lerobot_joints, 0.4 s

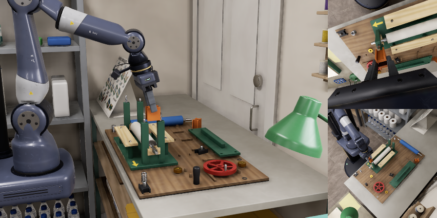R joints 11 7 101 4 57 168, 434 -60 1100, 25 0 -97, 0 100 0, 26. Torso joints 531. Base. Camera 111 -1284 1415, 28 93 -25, 96 -29 -1
{"j1.pos": 11.0, "j2.pos": 7.0, "j3.pos": 101.5, "j4.pos": 3.6, "j5.pos": 57.4, "j6.pos": 167.5, "grip.pos": 23, "t1.pos": 531.5, "forward.pos": 0.0, "left.pos": 0.0, "turn_left.pos": 0.0}

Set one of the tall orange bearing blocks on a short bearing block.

{"j1.pos": 10.6, "j2.pos": 8.0, "j3.pos": 103.3, "j4.pos": 3.0, "j5.pos": 54.4, "j6.pos": 168.0, "grip.pos": 20, "t1.pos": 531.4, "forward.pos": 0.0, "left.pos": -0.1, "turn_left.pos": 0.0}
